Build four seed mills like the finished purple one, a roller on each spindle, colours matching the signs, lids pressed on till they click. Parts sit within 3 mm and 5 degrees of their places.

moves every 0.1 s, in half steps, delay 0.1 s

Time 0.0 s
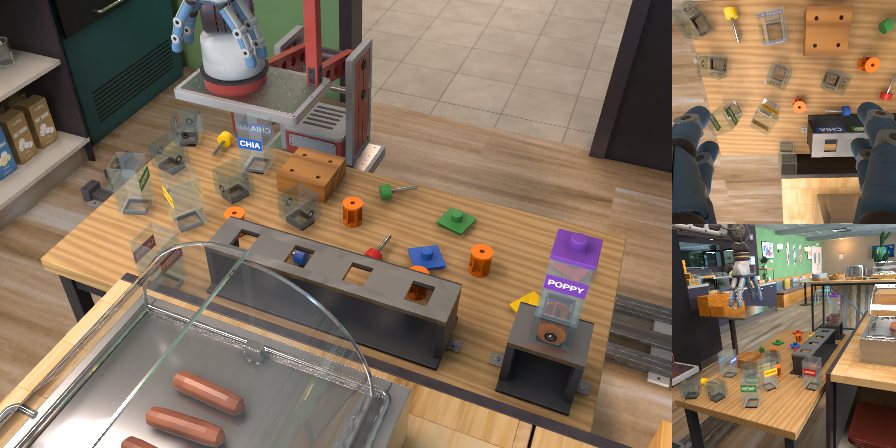C541 R447634520500600500591500459126t518426647i518574647m482574647r482426647e435558613

hold
B500503499
B500510498
B500521496
B500533494
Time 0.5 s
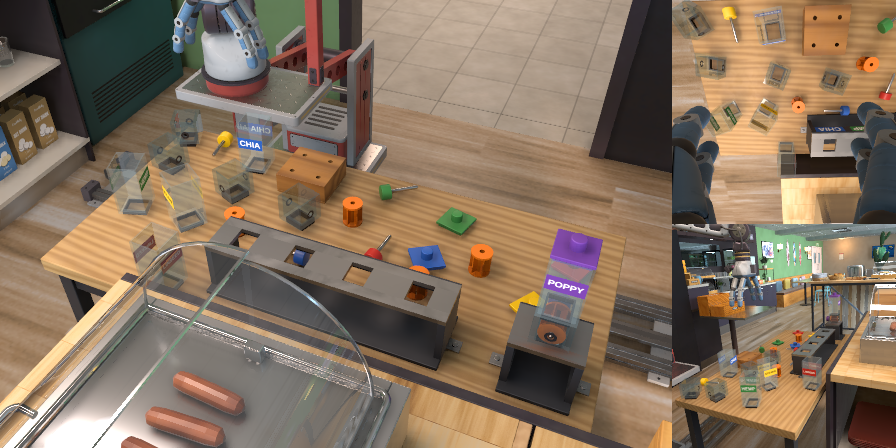C541 R448634519500600500591500459126t518426647i518574647m482574647r482426647e436558613

B500544492
B499552491
B499559489
B499565488
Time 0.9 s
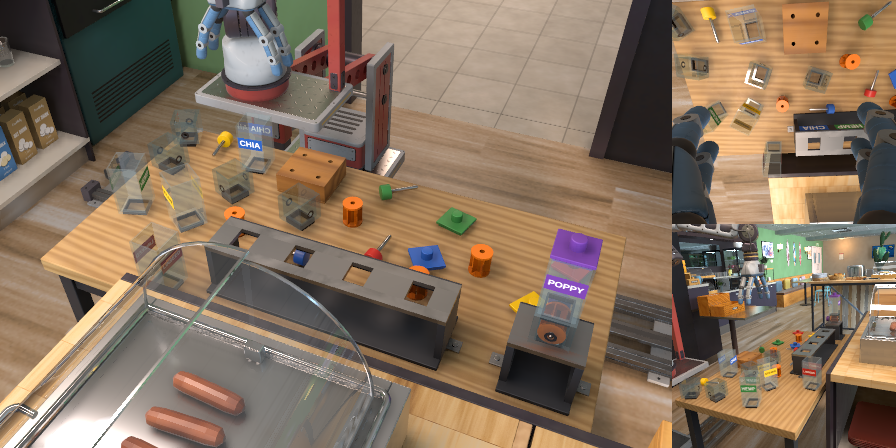C541 R461634512500600500590500457126t518426647i518574647m482574647r482426647e449558607

B498570487
B497572487
B497573486
B496571486
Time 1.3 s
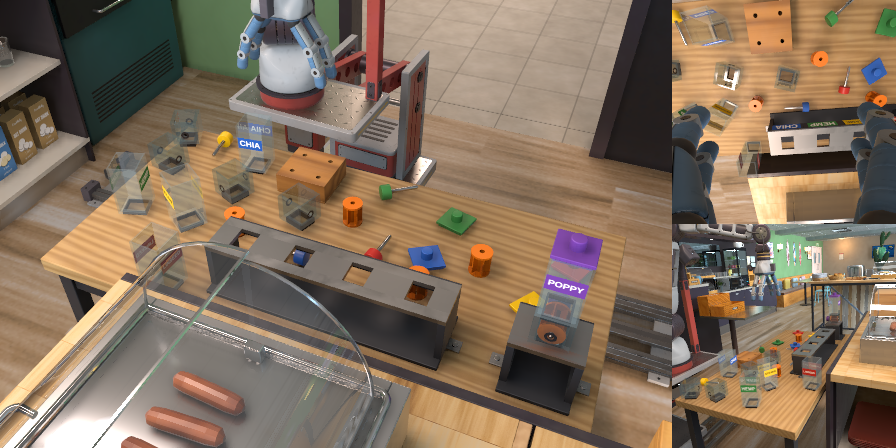C541 R479634501500600500589500453126t518426647i518574647m482574647r482426647e471558596

B495568487
B495563488
B495557489
B495549491
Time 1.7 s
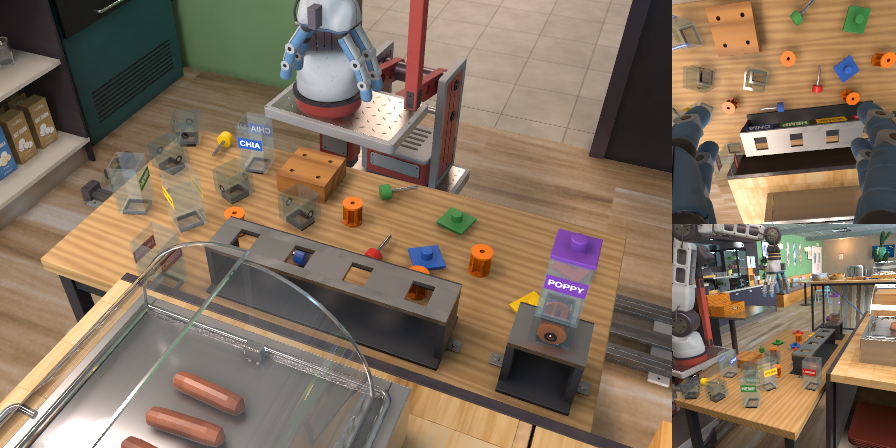C541 R498634491500600500587500450126t518426647i518574647m482574647r482426647e493558586

B496540493
B497530495
B498519496
B499508498
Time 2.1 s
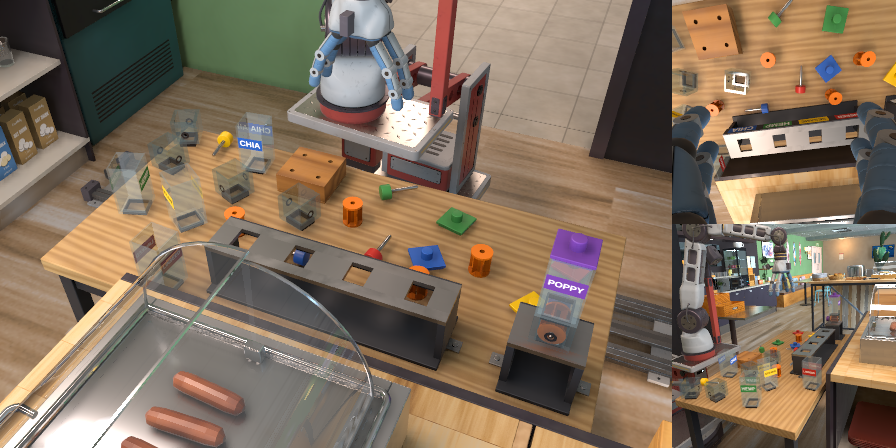C541 R508634486500600500586500449126t518426647i518574647m482574647r482426647e507558580

hold
hold
hold
hold
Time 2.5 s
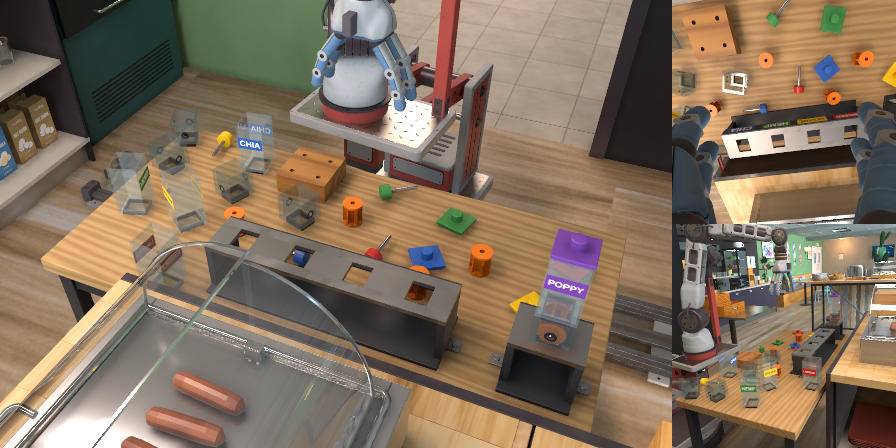C541 R508634485500600500586500448126t518426647i518574647m482574647r482426647e508558579

R487524507t500502500i500499500m500499500r500501500
R474552514500502500500t500505500i500495500m500495500r500505500
R460580522500506500500t500508500i500492500m500492500r500508500
R454592528500508500500t500510500i500490500m500490500r500510500
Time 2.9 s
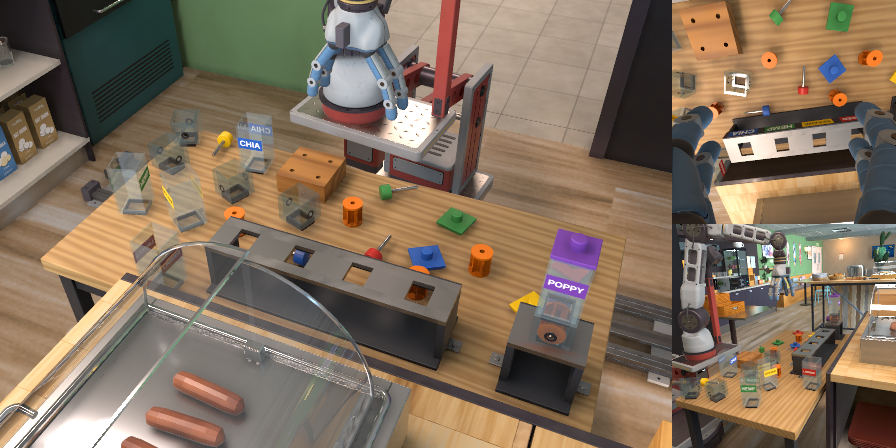C541 R505641487500600500585500448125t518430647i518570647m482570647r482430647e507558580

R449600530500510500500t500510500i500490500m500490500r500510500
R449602530500512500500t500508500i500490500m500490500r500510500
R449602530499512501500t500506500i500489500m500489500r500511500
R449602530499512501500t500505500i500489500m500489500r500511500
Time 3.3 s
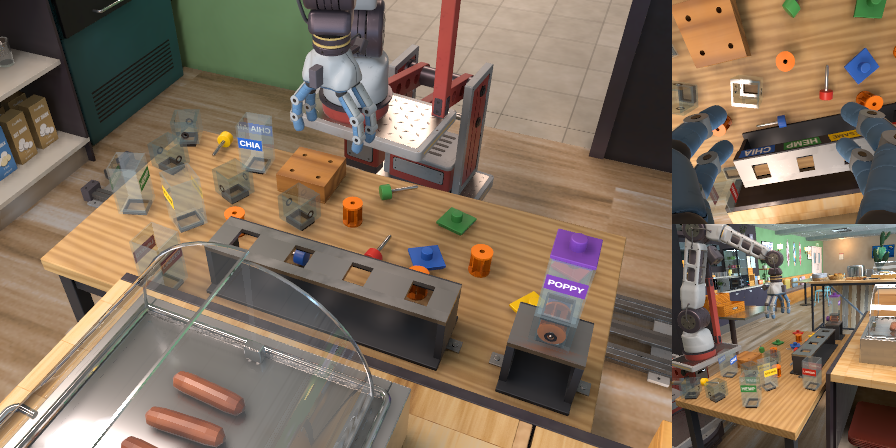C541 R495661493501600500581500441100t518442647i518557647m482557647r482443647e505559579

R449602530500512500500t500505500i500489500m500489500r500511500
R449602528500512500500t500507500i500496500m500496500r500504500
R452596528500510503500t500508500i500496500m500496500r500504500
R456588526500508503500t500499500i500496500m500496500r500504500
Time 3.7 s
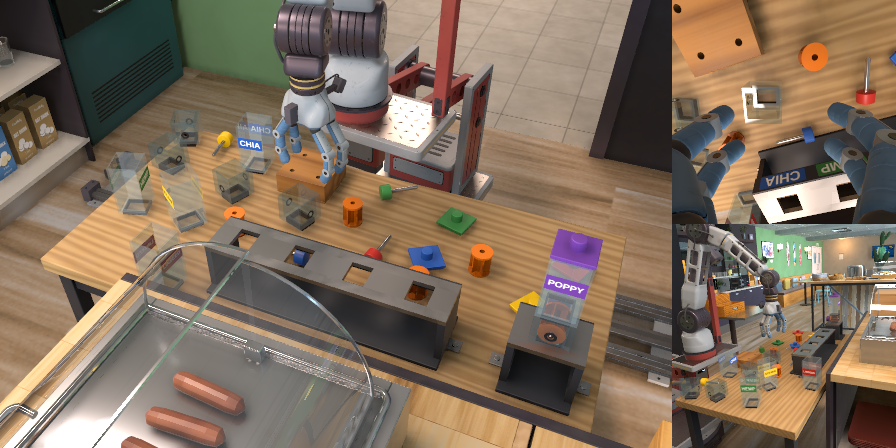C541 R485682499501600500576499435082t518450647i518547647m482547647r482453647e502560573

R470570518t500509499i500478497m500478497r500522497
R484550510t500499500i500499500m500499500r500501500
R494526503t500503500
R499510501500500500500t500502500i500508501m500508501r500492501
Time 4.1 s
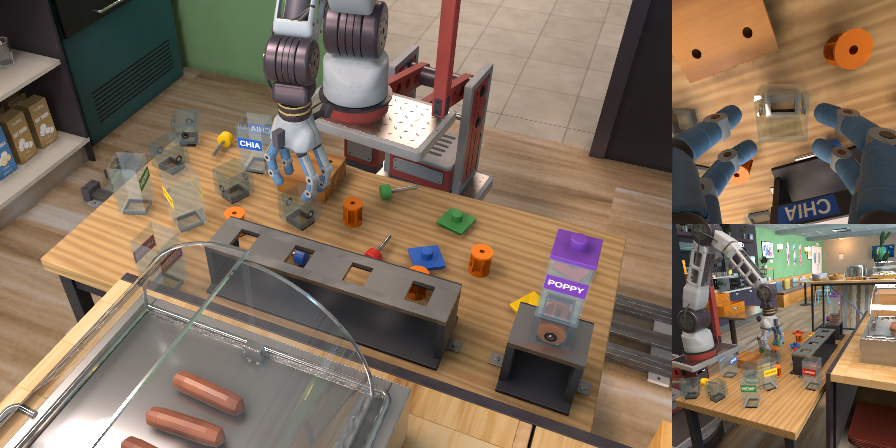C541 R479695502500600500574500433068t518454647i518537646m482537646r482463647e497563566

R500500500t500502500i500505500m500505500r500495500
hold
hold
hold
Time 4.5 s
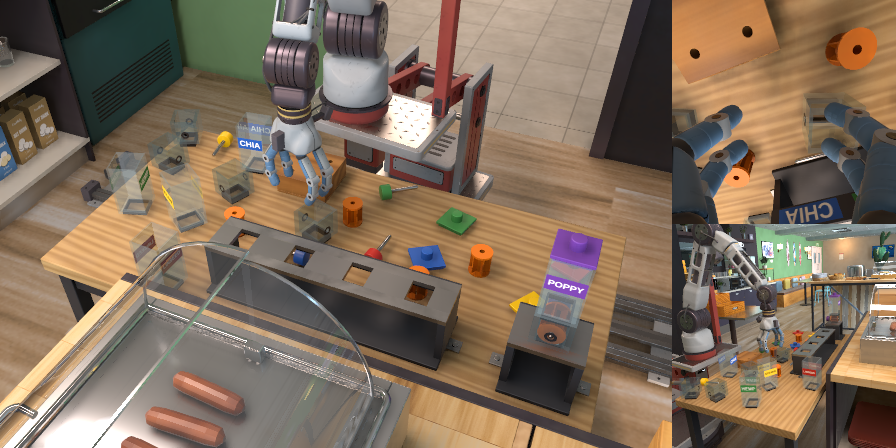C541 R479695502500600500574500433073t518455647i518544647m482544647r482456647e497563565

hold
hold
R517494475
R532490450
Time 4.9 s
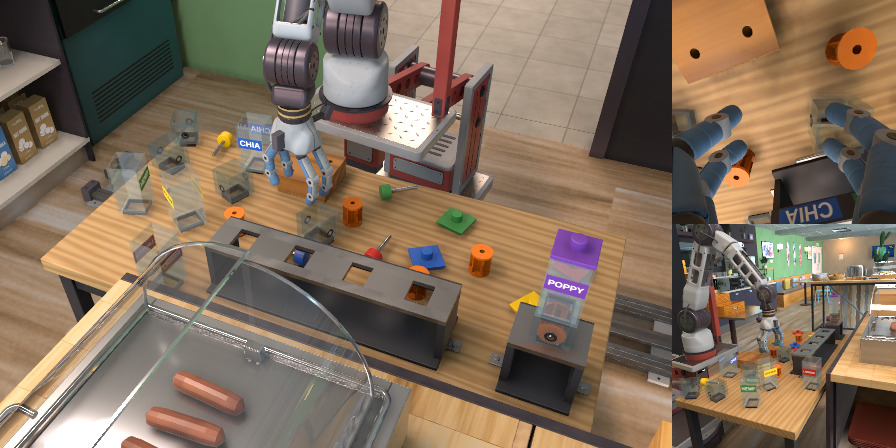C541 R479695502500600500574500433074t518455647i518545647m482545647r482455647e497563565

R542486434
R540488438500502500500
R530502457
R516516479
